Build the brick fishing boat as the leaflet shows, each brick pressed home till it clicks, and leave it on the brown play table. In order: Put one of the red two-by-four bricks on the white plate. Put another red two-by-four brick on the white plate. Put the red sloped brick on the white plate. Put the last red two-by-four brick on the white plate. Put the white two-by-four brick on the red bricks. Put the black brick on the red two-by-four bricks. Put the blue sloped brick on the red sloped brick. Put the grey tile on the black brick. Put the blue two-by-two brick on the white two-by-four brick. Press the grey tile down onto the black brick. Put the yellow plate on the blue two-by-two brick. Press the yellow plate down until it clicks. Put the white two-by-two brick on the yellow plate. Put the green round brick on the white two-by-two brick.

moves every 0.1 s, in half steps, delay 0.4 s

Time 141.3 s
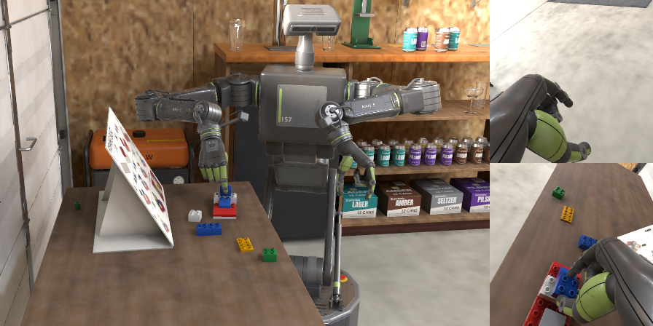C518 R489647638523597500502499400016t515524624i515565626m507545562r490543556l478542551e424607718 L574639611486594470407499538037t515489625i515417625m506457574r490460566l479461559e627584661

hold
R501504502
R501506502
hold
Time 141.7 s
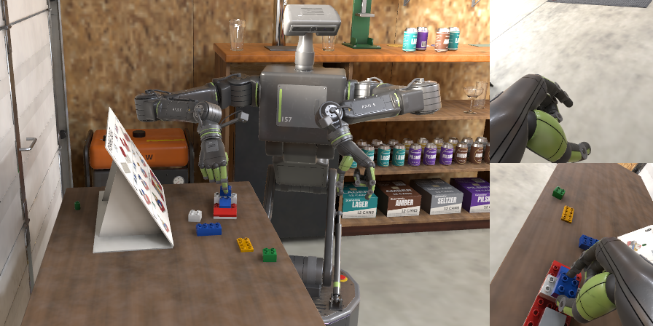C518 R489647638523597500502499400016t515524624i516565626m507545562r490543556l478542551e424608718 L574639611486594470407499538037t515489625i515417625m506457574r490460566l479461559e627584661

hold
R503514501t502524492i503477491m500500501
R504520500t504537485i506465483l500500501
R504526500504500500500t505540482i508463481e504502492
R505530502507500502500t505541482l501500500
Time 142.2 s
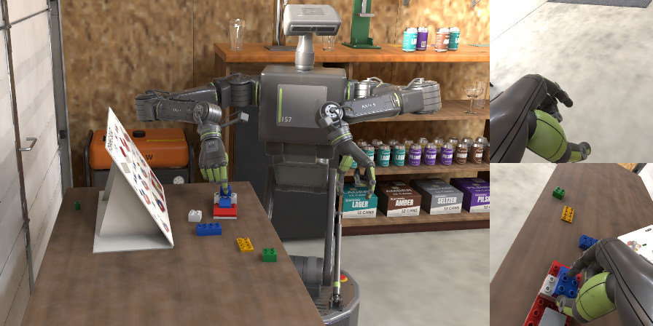C518 R489647638523597500502499400016t515524624i516565626m507545562r490543556l478542551e423608718 L574639611486594470407499538037t515489625i515417625m506457574r490460566l479461559e627584661

R503530503501500502500t504540483i507463480l500500499
R501528504494500502500
R503528503498500501500
R505526502506500500500
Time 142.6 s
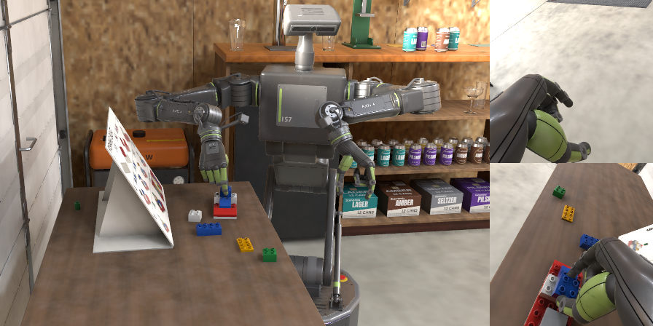C518 R489649638523597500502500400015t515524624i515564625m507545563r490543556l478542552e424608717 L574639611486594469408499538037t515489625i515417625m506457574r490460566l479461559e627584661

R504518500
R503510501
R503504501
R503500501
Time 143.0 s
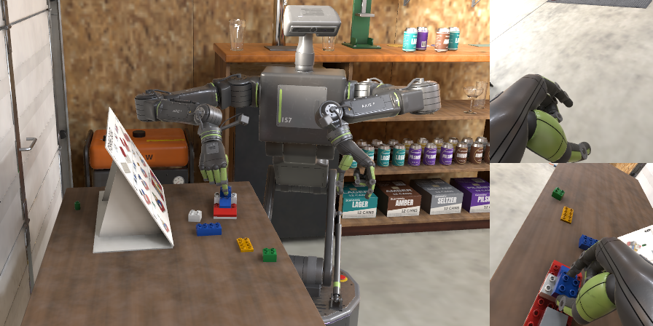C518 R489649638522597497502497400015t516525624i516564625m507545563r490543556l478542551e423608718 L574639611486594469407499538037t515489625i515417625m506457574r490460566l479461559e627584661

hold
R501500504
hold
hold
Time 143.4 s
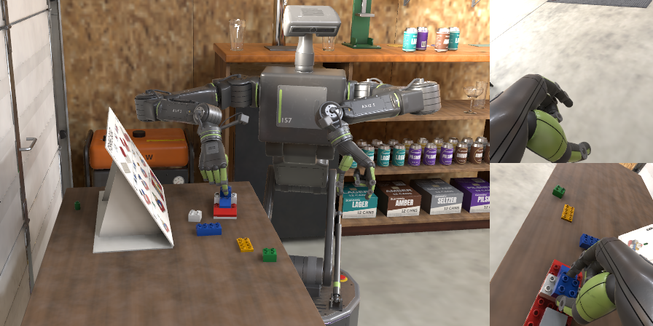C518 R489649638523597500502500400015t516524624i516564625m507545563r490543556l478542551e424607717 L574639611486594470407499538037t515489625i515417625m506457574r490460566l479461559e627584661

Rt503531489i505471487
R501498502t501511498i501489497
Rt500499500i501501500
R501494502500502500500t500497500i501503500
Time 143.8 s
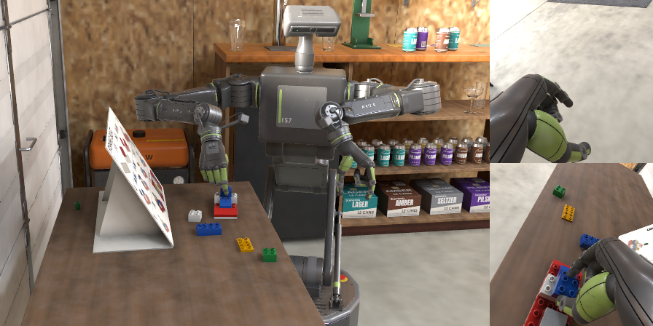C518 R489648638522597500502500400015t516524624i516564625m507545563r490543556l478542551e424607717 L574639610486594470407499538037t515489625i515417625m506457574r490460566l479461559e627584661

R502474499500506500500t500496499i501505500
R504454494499512498500t500490499i500512500m500499505r500498503l501498504
R509456478499522496500t500492500m500500506r500499503l500499503
R513474461498532494500t500497500i499507500m500500506r500498507l501498506
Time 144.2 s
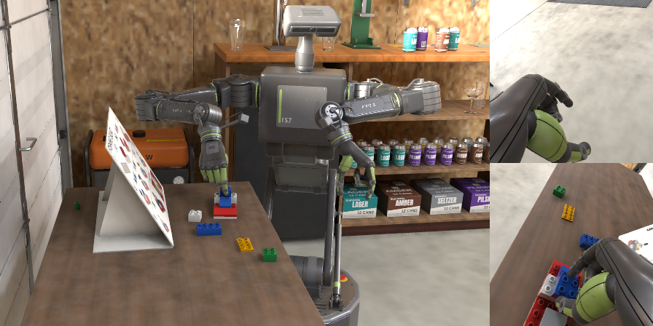C518 R489648638523597500501500400019t515522624i516566625m507545563r490543556l478542551e423607717 L574639610486594470407499538037t515489625i515417625m506457574r490460566l479461559e627584661

R515490448498536494500t500501501m499500506r500500504l500500503
R516500445498536494500r500500504l500500503
R514506446498536494500m500500503r500500502l500500502e536502448
R515510448498538494500t500501500r500500502
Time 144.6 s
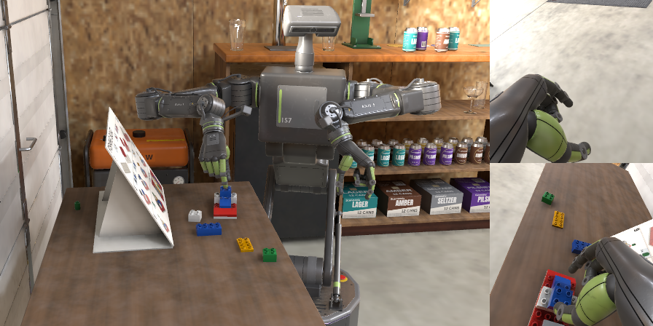C518 R491641632525597495482499402032t515514624i516578625m507544570r490541562l478540556e426606712 L574639611486594470407499538037t515489625i515417625m506457574r490460566l479461559e627584661

R515510448496538495500m500500501
R517514447497536497500r500499501l501500501
R515514448496536495500r500499501
R516516450494538496500
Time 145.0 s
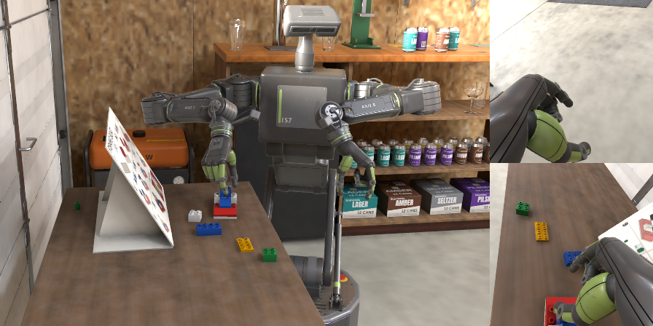C518 R493642621527596488459500409031t515515624i515578625m506544573r490541564l478540558e434607701 L574639610486594470407499538037t515489625i515417625m506457574r490460566l479461559e627584661

R516516450494538496500 L501498502
R516516450494536496500
R516518450495536498500e563504458
R516520450495536498500
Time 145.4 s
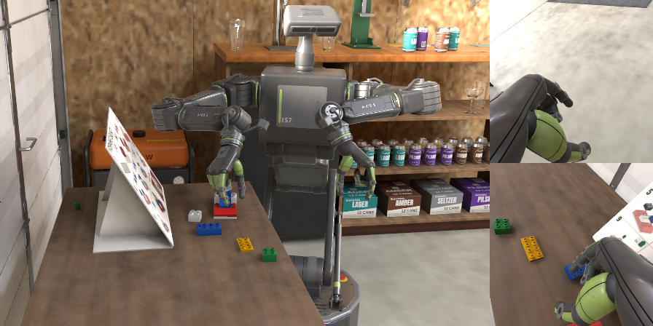C518 R497646609526594479436500423030t515516624i515578625m506544574r490540565l479539559e444610691 L574639610486594470407499538037t515489625i515417625m506457574r490460566l479461559e627584661

R516518450493536498500
R514522452493538498500
R514522452492538496500
R514522452492536496500
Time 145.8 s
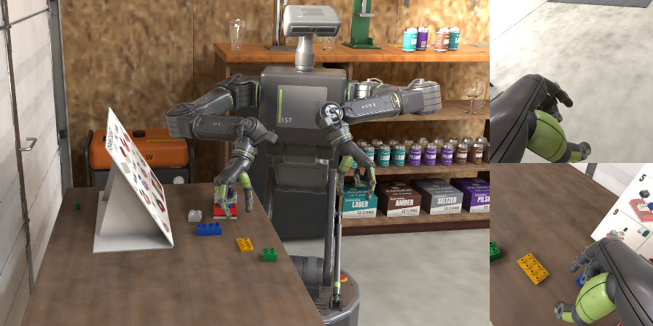C518 R500650597521593469418500443030t515516624i515578625m506544574r490540566l479539559e457611682 L574639610486594470407499538037t515489625i515417625m506457574r490460566l479461559e627584661

R514520457493532498500
R511518466496528500500
R506510481
R500500496498506501500
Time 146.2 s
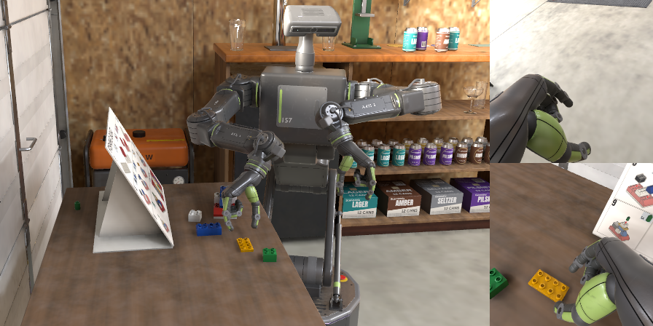C518 R503656585513591461405500468030t515516624i515578625m506544574r490540566l479539559e475613675 L574639610486594470407499538037t515489625i515417625m506457574r490460566l479461559e627584661

hold
hold
hold
hold
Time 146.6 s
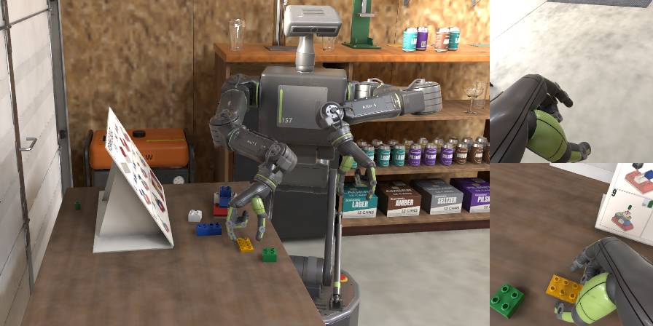C518 R504659580508590458402500481030t515516624i515578625m506544574r490540566l479539559e487613673 L574639610486594470407499538037t515489625i515417625m506457574r490460566l479461559e627584661

hold
R497498503
hold
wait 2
Rt500499500i500501500
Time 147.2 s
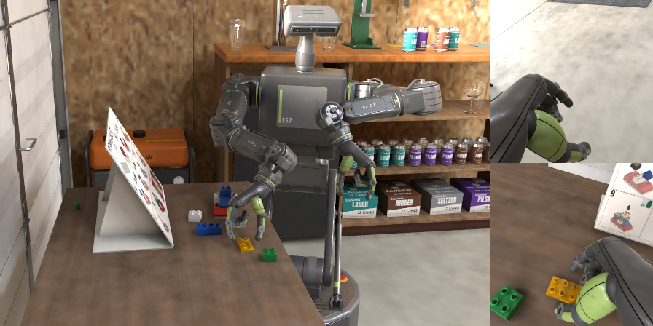C518 R504659580508590457402500481030t515516624i515578625m506544574r490540566l479539559e487613673 L574639610486594470407499538037t515489625i515417625m506457574r490460566l479461559e627584661

Rt500493501i500508501
Rt500483501i500518501
Rt500477499i500523499
Rt500479498i500519498
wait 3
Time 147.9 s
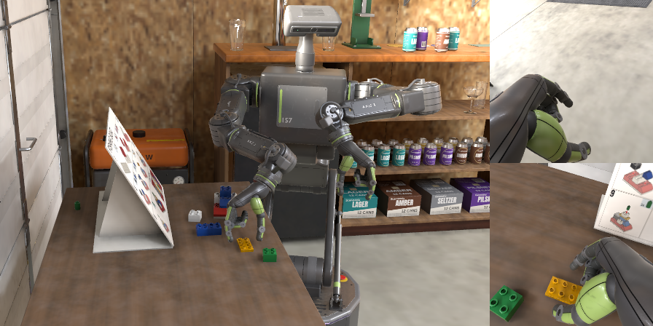C518 R504659580508590457402500481048t515505626i515591626m506544574r490540566l479539559e487613673 L574639610486594470407499538037t515489625i515417625m506457574r490460566l479461559e627584661

hold
hold
hold
hold
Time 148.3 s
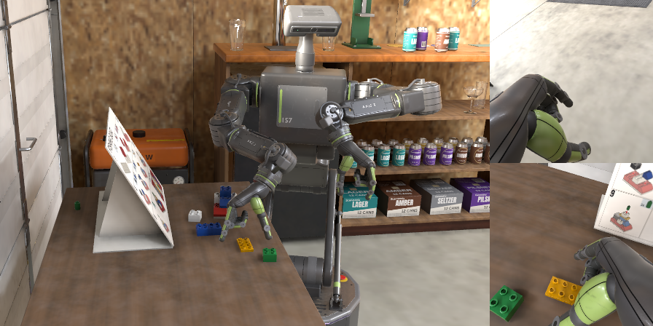C518 R504659580508590457402500481071t515488623i515604624m506544574r490540566l479539559e487613673 L574639610486594470407499538037t515489625i515417625m506457574r490460566l479461559e627584661

Rt500515501i500489501
Rt500517500i500488501
Rt500514497i500488499
Rt500510492i500489489
Rt501512484i501487482
Rt501511491i500491493
Rt500512497i501490498m500500498r500500499l500500499
Rt499501497i500499498m500499500r500500501l500500501
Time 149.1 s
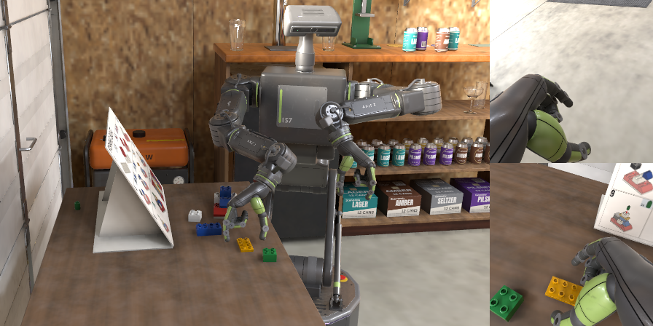C518 R504659580508590457402500481044t515506621i515587623m506544574r490540566l479539559e487613673 L574639610486594470407499538037t515489625i515417625m506457574r490460566l479461559e627584661

Rt500506497i501493495m500500499r500500499l500500499
Rt501512495i502488494m500500497r500500497l500500497
Rt500497498i500503498m500500501r500500501l500500501
Ri499508499r500500502l500500502
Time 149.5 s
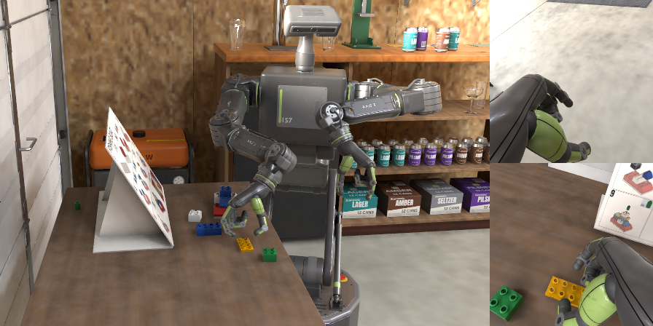C518 R504659580508590457402500481025t516519610i516575611m506543573r490540566l479539559e487613673 L574639610486594470407499538037t515489625i515417625m506457574r490460566l479461559e627584661

Rr500500502l500500502
hold
hold
hold
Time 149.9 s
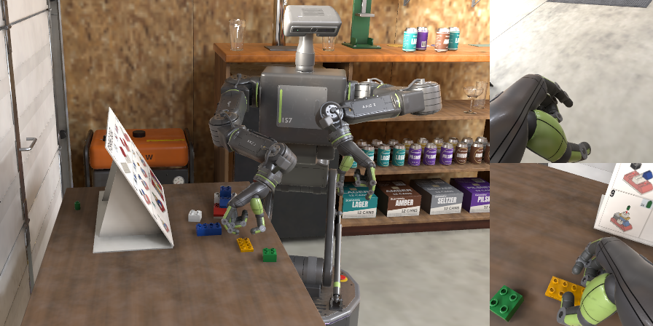C518 R504659580508590457402500481024t516520607i516575608m506543574r490540566l478539559e487613673 L574639610486594470407499538037t515489625i515417625m506457574r490460566l479461559e627584661

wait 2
R503510501500498500500
R506522500
R504526500
R501520502
R499518503
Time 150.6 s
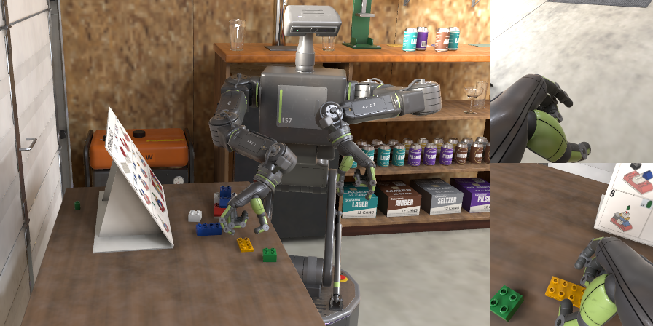C518 R504659580508590457402500481029t516516607i516578608m506543574r490540566l478539559e487614673 L574639610486594470407499538037t515489625i515417625m506457574r490460566l479461559e627584661

R499518503
hold
hold
hold
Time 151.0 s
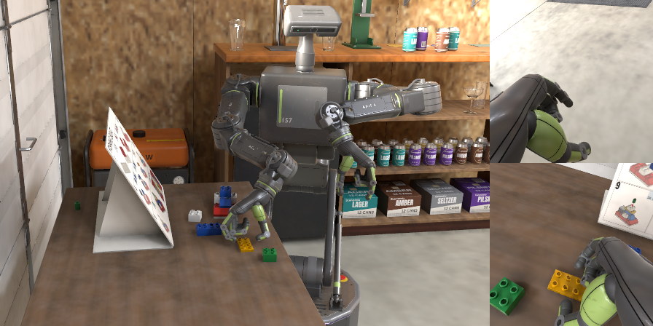C518 R505664580508590458402500480029t516516607i516578608m506543574r490540566l478539559e489616673 L574639610486594470407499538037t515489625i515417625m506457574r490460566l479461559e627584661

R498498501t501506499i501496500
hold
Ri501495500
Ri500495500
Rt500501500i500495500
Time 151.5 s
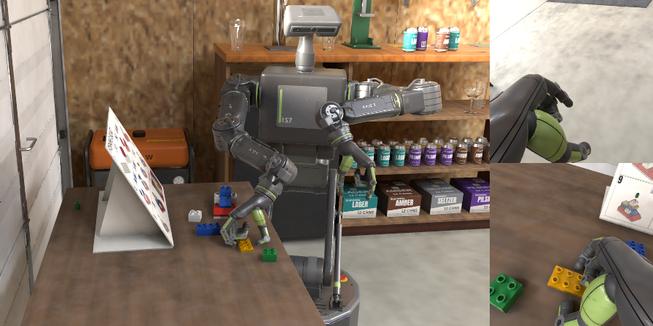C518 R505666580508590457402500480029t516516607i516578608m506543574r490540566l478539559e489617673 L574639610486594470407499538037t515489625i515417625m506457574r490460566l479461559e627584661

Rt499499500i500495500
Rt499496500i501495500
Ri501495500
Ri501495500
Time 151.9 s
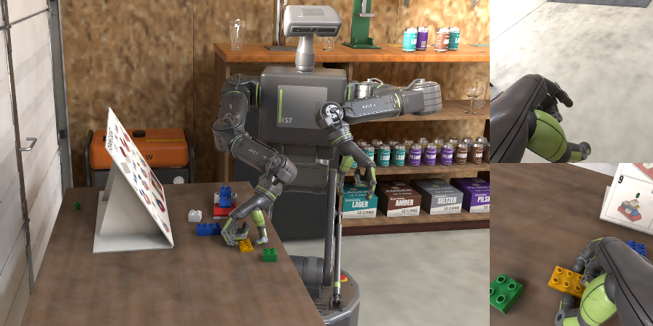C518 R505666580508590458402500480020t517522606i517571608m506543574r490540566l478539559e489617673 L574639610486594470407499538037t515489625i515417625m506457574r490460566l479461559e627584661

Ri500495500
Ri500495500
Ri500495500
R499496503t500501500i500499499
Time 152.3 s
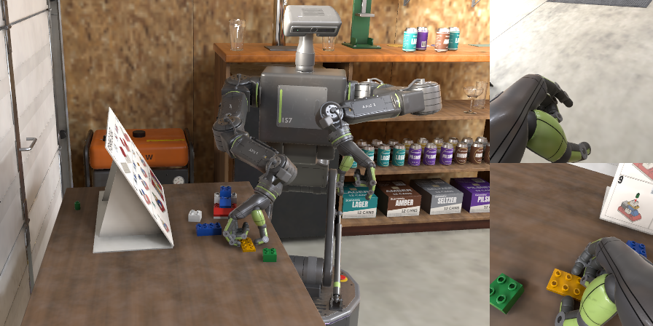C518 R505666580508590457402500480020t516519606i518565608m506543574r490540566l478539559e489617673 L574639610486594470407499538037t515489625i515417625m506457574r490460566l479461559e627584661

R500480504499494498500t500504500i500497498m500500498r500500499l501500499
R500464504499488498500t500506499i501496497m500500497r500500497l501500497e466482500
R495462508500478500500i501495497m500500497
R494468513500466500500t500501499i501496498m500500497r500500497l501500497
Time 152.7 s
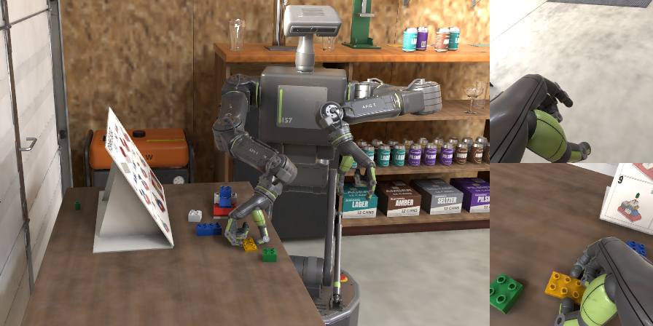C518 R505666580508590457402500480019t516518606i518561609m506543574r490540566l478539559e489617673 L574639610486594470407499538037t515489625i515417625m506457574r490460566l479461559e627584661

R490474519500462500500t500501498i501495497m500500497r500500497l500500498
R489478523500462500500i501495498m500500497l500500498
R493482526500462500500m500500497r500500497l500500498
R493484526500462500500m500500497r500501498l500501498
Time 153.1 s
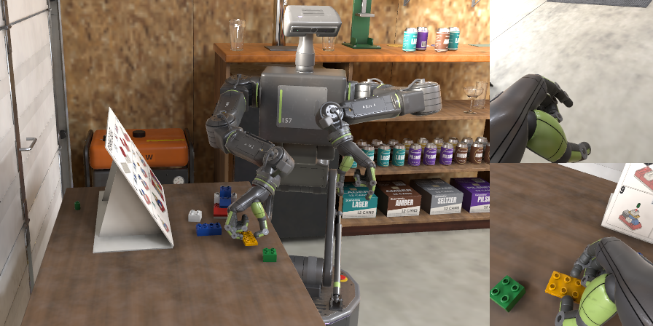C518 R505660581515590459406500465017t517521607i518563608m506543571r490540563l479539556e478614674 L574639610486594470407499538037t515489625i515417625m506457574r490460566l479461559e627584661

R491484527500462500500t499501499m500501498
R491486527502462499500m500501498r499501499l500501499e444492527
R493486526502462499500e448488528
R493486526500462500500
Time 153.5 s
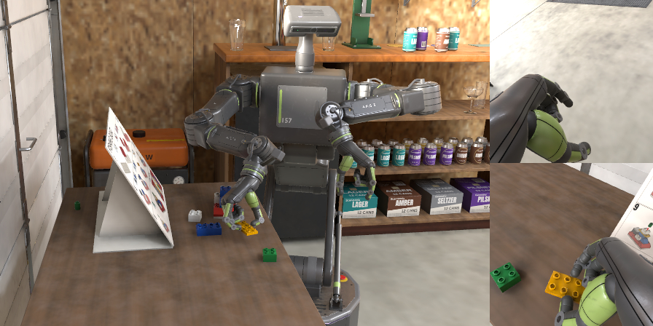C518 R503656586525590464418499443018t517520607i518563608m506543567r490540560l479540554e463615680 L574639610486594470407499538037t515489625i515417625m506457574r490460566l479461559e627584661

R491486527500462500500
R491488527500462500500
R491488527499462498500
R493488528501462497500
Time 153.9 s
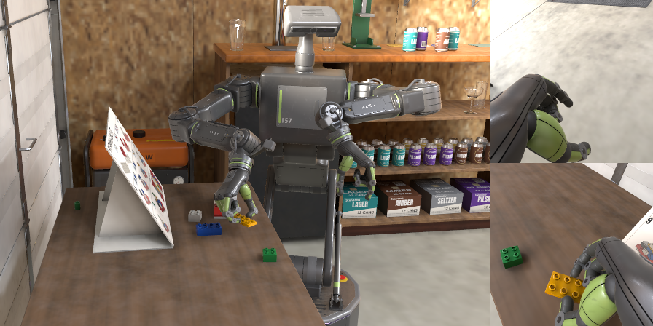C518 R502653592535590474440499420018t516520607i518562608m506544565r490541559l478541553e451613686 L574639610486594470407499538037t515489625i515417625m506457574r490460566l479461559e627584661

R493488528502462499500
R493488528500462500500
R493488528500462500500
R493490528500462500500
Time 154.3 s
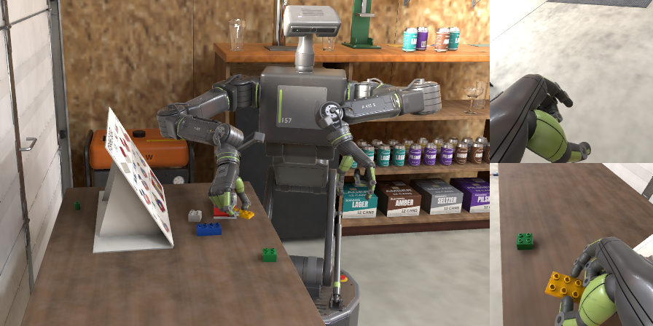C518 R500651598541590484465500406018t516520607i518562608m506544565r490541559l478541553e443612692 L574639610486594470407499538037t515489625i515417625m506457574r490460566l479461559e627584661

R493490528500462500500
R493490528500462500500
R493490528500460500500
R495492527500460500500e497498503
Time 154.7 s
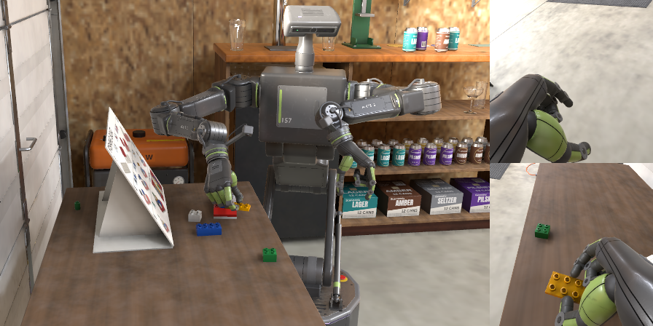C518 R499649604544590495489500401018t516520607i518562608m506544565r490541559l478541553e438612696 L574639610486594470407499538037t515489625i515417625m506457574r490460566l479461559e627584661

R496492529500462500500
R496490529501462502500
R496490529501462502500
R496490529500460500500
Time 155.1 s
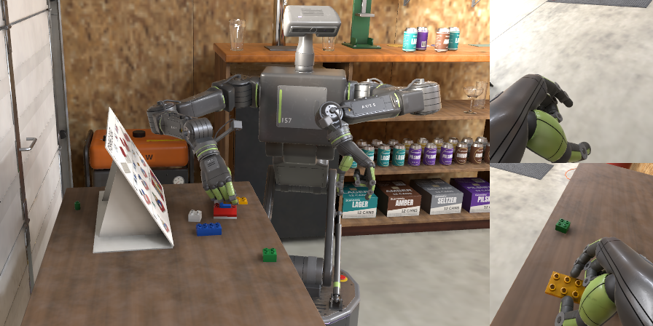C518 R497647610544590507517499401018t516520607i518562608m506544565r490541559l478541553e437612698 L574639610486594470407499538037t515489625i515417625m506457574r490460566l479461559e627584661

R496492529500460500500
R496492529502462499500
R496492529500462500500
R496492529500462500500
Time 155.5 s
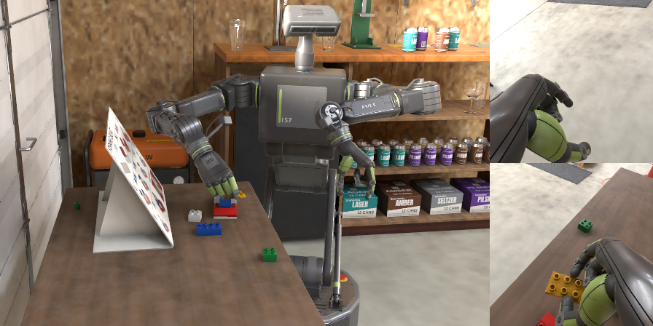C518 R495645616540590518544499410018t516520607i518562608m506544565r490541559l478541553e437612698 L574639610486594470407499538037t515489625i515417625m506457574r490460566l479461559e627584661

R496492529500462500500
R496492529500462500500
R496494529500462500500
R496494529501462502500
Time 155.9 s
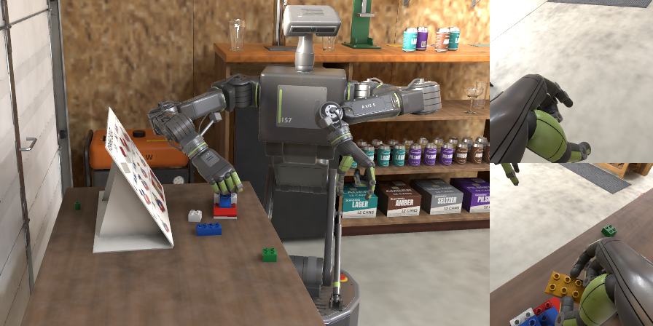C518 R494644623533590529567499426018t516520607i518562608m506544565r490541559l478541553e439613696 L574639610486594470407499538037t515489625i515417625m506457574r490460566l479461559e627584661

R497494531503462501500
R497494531502462499500
R497496531500462500500e514490486
R497498531500462500500
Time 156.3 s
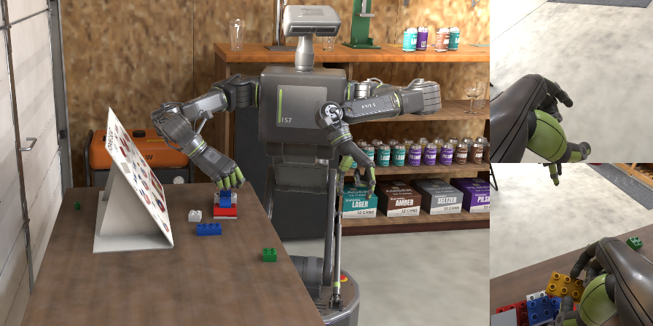C518 R492643629524590537585498448018t516520607i518562608m506544565r490541559l478541553e443612693 L574639610486594470407499538037t515489625i515417625m506457574r490460566l479461559e627584661

R497500531501464502500
R498504529501464502500
R499512522500470500500
R499520513500478500500
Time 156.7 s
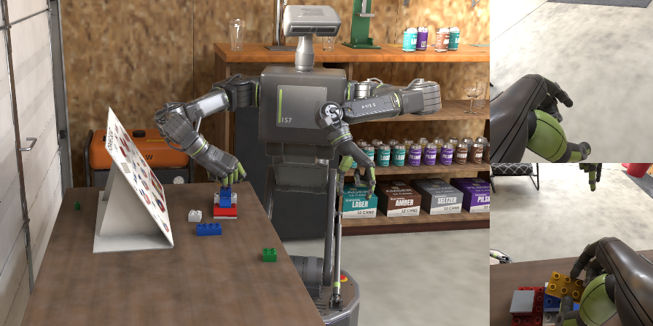C518 R491643635513590542597499474018t516520607i518562608m506544565r490541559l478541553e445611690 L574639610486594470407499538037t515489625i515417625m506457574r490460566l479461559e627584661

R500514506502488499500
R501504504
hold
R501498502
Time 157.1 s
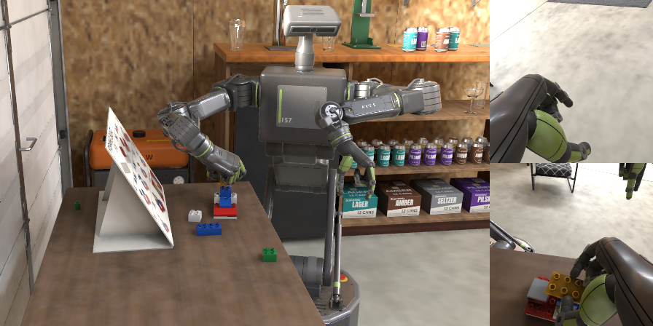C518 R490645640502590544600499498018t516520607i518562608m506544565r490541559l478541553e448612688 L574639610486594470407499538037t515489625i515417625m506457574r490460566l479461559e627584661

Rt500503499r500501499
R502500499501502502500m500500499l500501499
R503502497503502503500r500501498
R505504496503502503500t500503498m500501498r500501498l500501499
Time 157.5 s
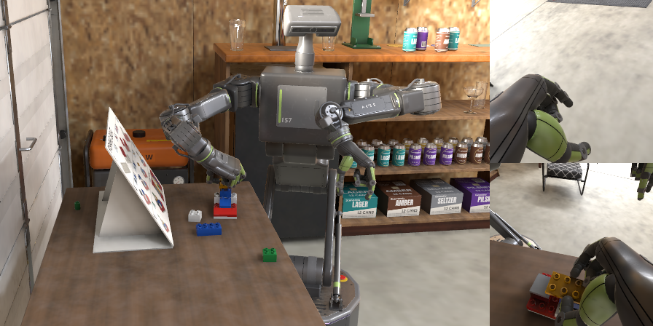C518 R490646641501589545600498501018t516520607i518562608m506544565r490541559l478541553e449612687 L574639610486594470407499538037t515489625i515417625m506457574r490460566l479461559e627584661

R506504498503502503500i501495498
R502504499
R498504501
R500502500
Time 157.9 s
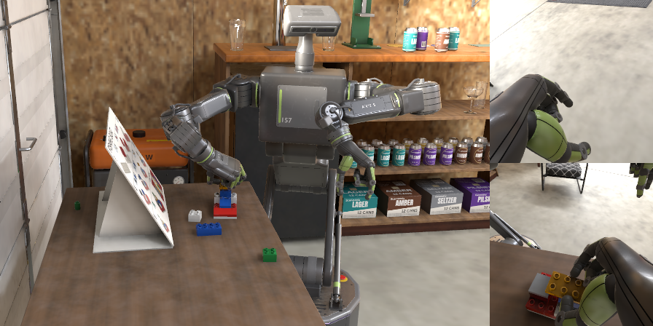C518 R490647640500589546600500500018t517521607i518563608m506545564r490542557l478542552e450612686 L574639610486594470407499538037t515489625i515417625m506457574r490460566l479461559e627584661

R503500501
R503500503
R502500506
R500502504i500493497l500500499
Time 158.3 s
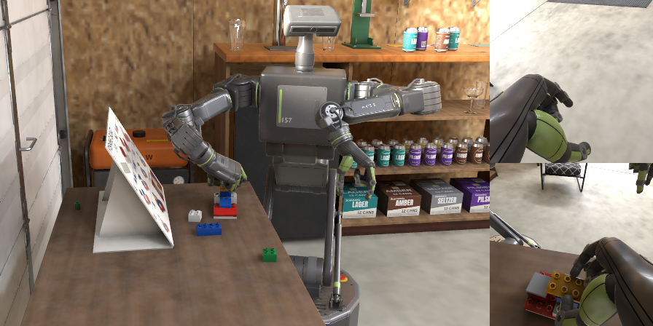C518 R490648640500588547600501499018t517521607i518563609m506545563r490543556l478542551e451612686 L574639610486594470407499538037t515489625i515417625m506457574r490460566l479461559e627584661

R498502501t500504498i501492496
R498504501t500505498i501491496
Rt500506498i502490495
R501504502t500507497i502489494
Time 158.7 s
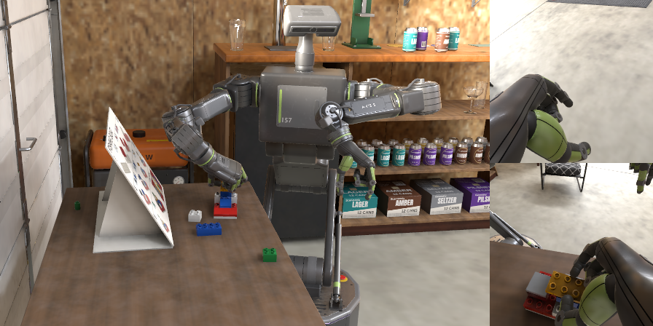C518 R491648640500588547600501499018t517521606i518563609m506545563r490543556l478542551e451613686 L574639610486594470407499538037t515489625i515417625m506457574r490460566l479461559e627584661

Rt500508497i502488494l501500500
Rt499507496
hold
Rt499505497i501490496
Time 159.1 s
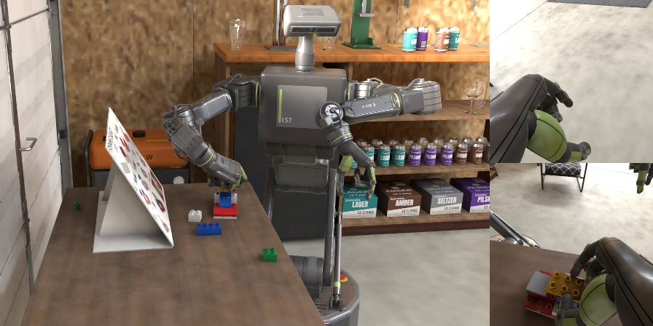C518 R490648640500588547600501499017t517522607i518564609m506545563r490543556l478542551e451613686 L574639610486594470407499538037t515489625i515417625m506457574r490460566l479461559e627584661

R501500502500500500500t500502499i500496499
R499496503t500499500i500501500
R496496501t500496500i500503500
R494494502498500501500t499494500i500505500
R493484505496500500500t498492500i498514498m500499505r500499502l500498504
R496476508493498498500t499497499i498511498m500498507r500498506l500499503
R498482507493498498500i498506499m500498507r500500505l501498506
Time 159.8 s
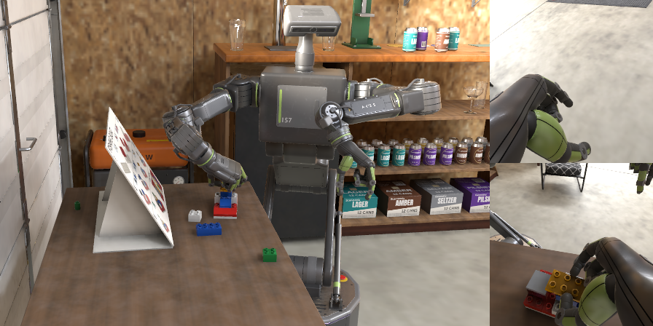C518 R490648640500588547600501500017t518523608i519565609m506545563r490543556l478542551e451612686 L574639610486594470407499538037t515489625i515417625m506457574r490460566l479461559e627584661

Rt500501499m500500506r500499503l500499503
Rm500500504r500500502l500500503
Rm500500503r500500502l500500502
Rr500500502
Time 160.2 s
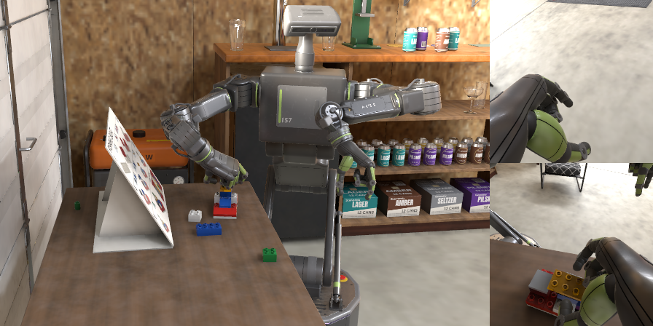C518 R489645640500590543600500501029t516516607i517578607m506543569r490541561l478540554e449611687 L574639611486594470407499538037t515489625i515417625m506457574r490460566l479461559e627584661

Rr500500502
R503498501r500500502l501500501
Rr500500502
Rr500499501
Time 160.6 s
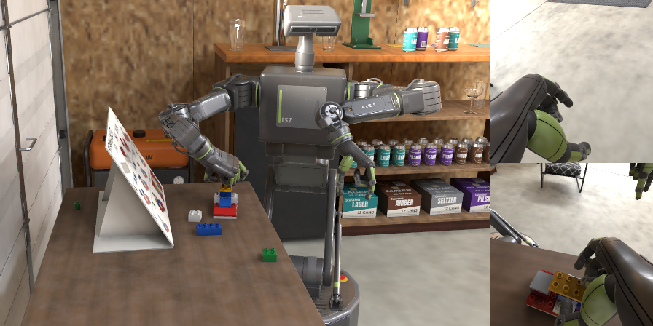C518 R489645640500590543600500500029t516517607i516577608m506543574r490541564l478540558e448612688 L574639610486594470407499538037t515489625i515417625m506457574r490460566l479461559e627584661

Rr500499501l500499501
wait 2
Rt501512500i501488500
hold
R501498502500502500500t501511500i501488500
hold
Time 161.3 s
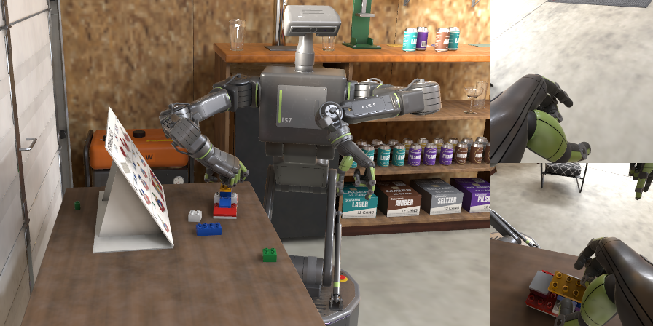C518 R489645640500590543600500500028t516517607i516577608m506543574r490540566l478539560e449612687 L574639610486594470407499538037t515489625i515417625m506457574r490460566l479461559e627584661

Ri501495500
Rt500504500i501495500
Rt500502499i500498499
Rt500503498i501493497m500500499r500500499l500501499
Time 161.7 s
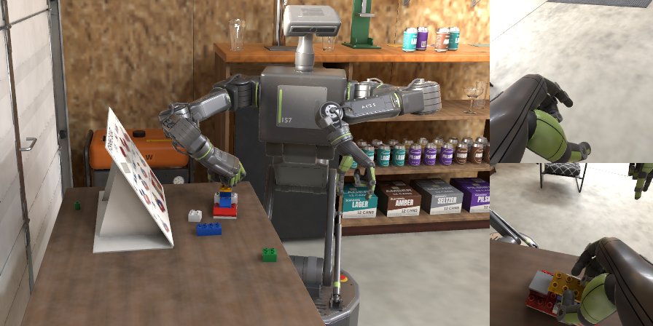C518 R489645640500590543600500500009t517529607i518564608m506543574r490540566l478539560e448612688 L574639610486594470407499538037t515489625i515417625m506457574r490460566l479461559e627584661

Rt500501500i500498500m500500501r500501500l501500500
R501500502t500503501r500501500
R501510502t501506498i501495498m500500499r500500499l500500499
R501520504t500502500i500501500m500501500r500499500l500501500
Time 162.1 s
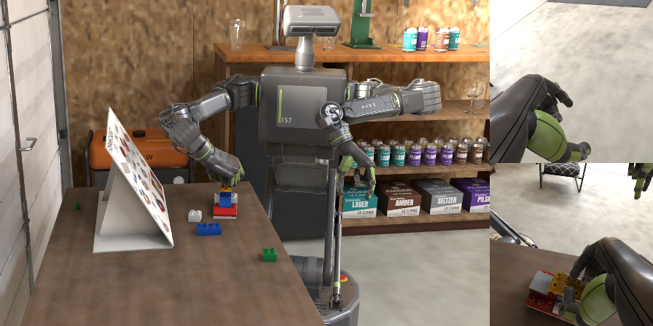C518 R489645640500590543600500500002t517533606i519558607m506543573r490540566l478539559e448612688 L574639610486594470407499538037t515489625i515417625m506457574r490460566l479461559e627584661

R503522508499500509500t500503498i500497498m500501499r500500499l500500499
R503520508499500515500t500498501i499504502m500500501r500500501l500500501e497496503
R500518506500500504500t500498502i499504503m500500501
R497518503500500489500t500498503i499506505
